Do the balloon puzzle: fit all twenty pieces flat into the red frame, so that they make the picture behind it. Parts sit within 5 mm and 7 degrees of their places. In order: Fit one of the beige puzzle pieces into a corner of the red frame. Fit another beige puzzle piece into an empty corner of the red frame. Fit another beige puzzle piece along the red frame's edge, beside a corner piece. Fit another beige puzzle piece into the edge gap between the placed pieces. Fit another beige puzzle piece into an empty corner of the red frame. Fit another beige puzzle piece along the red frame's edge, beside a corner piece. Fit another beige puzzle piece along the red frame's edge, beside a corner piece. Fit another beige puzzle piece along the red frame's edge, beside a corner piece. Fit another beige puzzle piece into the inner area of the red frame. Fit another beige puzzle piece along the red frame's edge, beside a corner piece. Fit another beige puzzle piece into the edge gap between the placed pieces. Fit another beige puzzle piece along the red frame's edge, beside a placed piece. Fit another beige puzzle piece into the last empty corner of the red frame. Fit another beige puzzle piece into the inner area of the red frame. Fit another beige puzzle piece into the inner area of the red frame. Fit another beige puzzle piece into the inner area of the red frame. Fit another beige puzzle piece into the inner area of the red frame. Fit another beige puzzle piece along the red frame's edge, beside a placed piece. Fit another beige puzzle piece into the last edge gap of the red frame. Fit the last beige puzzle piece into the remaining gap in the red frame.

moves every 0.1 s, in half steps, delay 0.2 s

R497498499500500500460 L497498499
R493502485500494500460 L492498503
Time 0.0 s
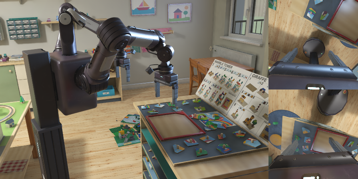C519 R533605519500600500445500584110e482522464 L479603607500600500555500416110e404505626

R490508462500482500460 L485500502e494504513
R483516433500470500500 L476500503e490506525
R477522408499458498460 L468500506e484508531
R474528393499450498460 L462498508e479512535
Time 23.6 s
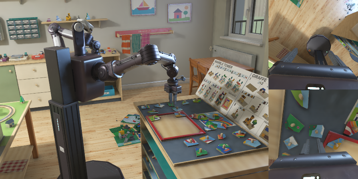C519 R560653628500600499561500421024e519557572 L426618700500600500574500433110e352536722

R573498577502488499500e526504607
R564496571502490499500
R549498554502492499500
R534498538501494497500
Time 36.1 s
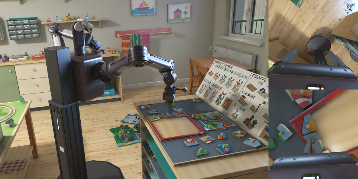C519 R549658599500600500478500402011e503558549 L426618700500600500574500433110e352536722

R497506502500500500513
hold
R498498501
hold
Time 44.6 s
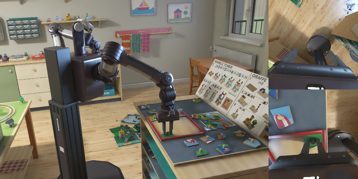C519 R537660538500600500402500481024e472551538 L426618700500600500574500433110e352536722

R513466480
R534482460
R559494432500498500500
R576498411
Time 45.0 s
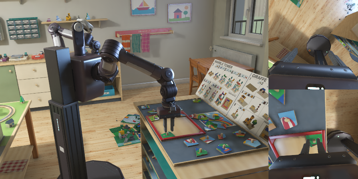C519 R540654533500600500402500481024e474549539 L426618700500600500574500433110e352536722

R581500401
R580498402
R572496412
R565496423
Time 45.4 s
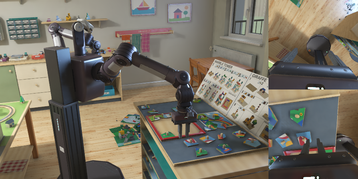C519 R558654513499600501402500481024e492556543 L426618700500600500574500433110e352536722

R549498440499498498500
R532500458
R515506479
R503512493
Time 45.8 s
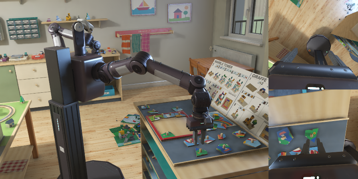C519 R570654499500600501402500480024e508568548 L426618700500600500574500433110e352536722

R497512499
R497508499
hold
hold
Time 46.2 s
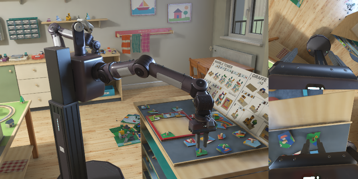C519 R570657498500600500402500480024e509571548 L426618700500600500574500433110e352536722

hold
R496498500
hold
R497500502
R497510502
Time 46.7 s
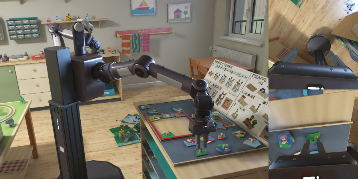C519 R570657498500600500402500480024e509571548 L426618700500600500574500433110e352536722

R498522501500500500495
R497522499
R497512499
R496504500
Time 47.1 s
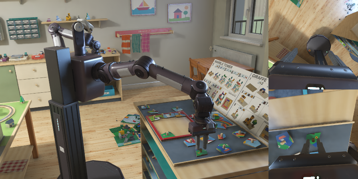C519 R570660499500600501402500480024e509573548 L426618700500600500574500433110e352536722

hold
hold
R497498499500500500481
hold
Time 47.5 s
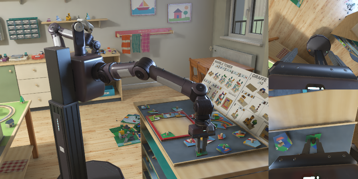C519 R570661498500600500402500480019e509573548 L426618700500600500574500433110e352536722

hold
hold
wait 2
R498478501
R496458505
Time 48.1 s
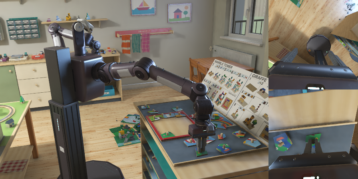C519 R570661498500600500402500480011e509573548 L426618700500600500574500433110e352536722

R481452522499496498500
R463460543500492500500
R444470564500488500500
R434484582500484500500
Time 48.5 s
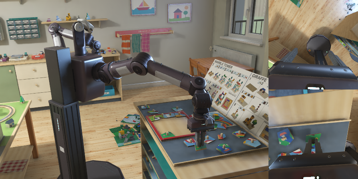C519 R567653503500600500403500477011e503563546 L426618700500600500574500433110e352536722

R425494595501480502500
R421498600501480502500
R419500604501480502500
R421500603503480501500
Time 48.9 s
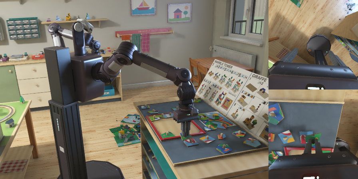C519 R552651523500600499407500464011e483550542 L426618700500600500574500433110e352536722

R426500597503482501500
R433500585501484502500
R449506566501486502500
R467512545501490502500
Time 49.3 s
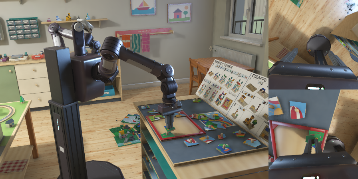C519 R536651544500600499413500451011e469545541 L426618700500600500574500433110e352536722

R481520522
R493524507
R498518501
R497510499
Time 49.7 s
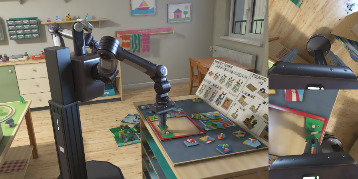C519 R532655550499600500415499447011e468545541 L426618700500600500574500433110e352536722

hold
hold
hold
hold
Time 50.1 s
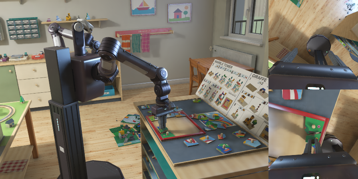C519 R531657550500600500415500448011e469546540 L426618700500600500574500433110e352536722

R499502498
R500506500
R498510501
R497510499
R497508495
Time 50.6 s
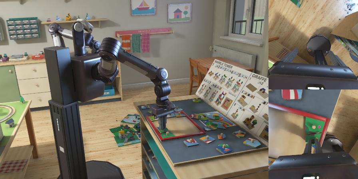C519 R532658550499600500415499448011e470547540 L426618700500600500574500433110e352536722

R495506492501500497513
hold
R496498498500502500500
hold
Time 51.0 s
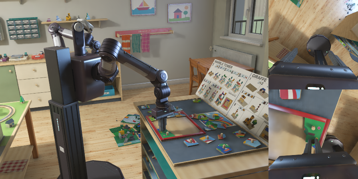C519 R531660549501600500415501447011e469547540 L426618700500600500574500433110e352536722

hold
hold
hold
hold
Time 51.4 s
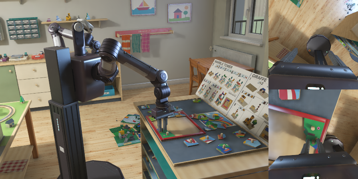C519 R531660549500600500414500448024e469547540 L426618700500600500574500433110e352536722

R497478499
R501462497
R520468490500498500500
R543484482500496500500
R572494471500494500500
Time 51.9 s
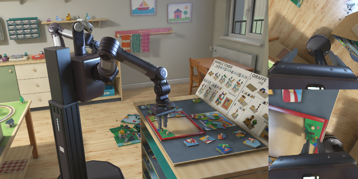C519 R533654548500600500415500448024e469545541 L426618700500600500574500433110e352536722

R592498462500494500500
R601498457500494500500
R605498457499494498500
R607498456499492498500
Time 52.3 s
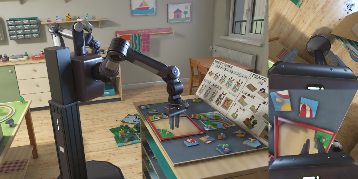C519 R552654540499600500417500444024e484549543 L426618700500600500574500433110e352536722

R605496457499492498500
R596496460499494498500
R584498465499494498500
R564498474e568556540
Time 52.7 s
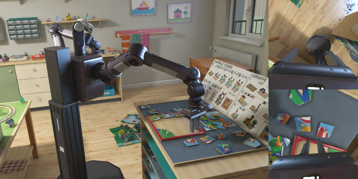C519 R575654531500600500420500440024e505558551 L426618700500600500574500433110e352536722

R542498480499498498500
R521504489
R505512497
R497512499
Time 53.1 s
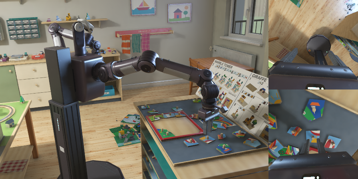C519 R586655526500600500422500438024e515567558 L426618700500600500574500433110e352536722

R497506499
hold
hold
hold
